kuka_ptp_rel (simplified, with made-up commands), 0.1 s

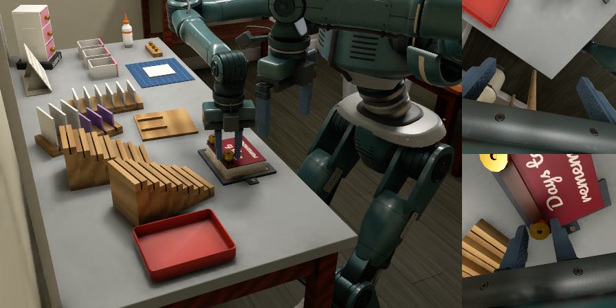R joints 86 25 -95 105 -96 85 -163, 409 -52 861, 0 -1 -100, -89 45 -1, 31. L joints 120 39 -105 104 -67 89 -16, 432 158 1041, 0 1 -100, -98 -22 -1, 110. Torso joints 350. Base. Camera 1005 796 1464, -50 -70 -51, -82 58 0

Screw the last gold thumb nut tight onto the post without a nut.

R: GRIP(14.4)
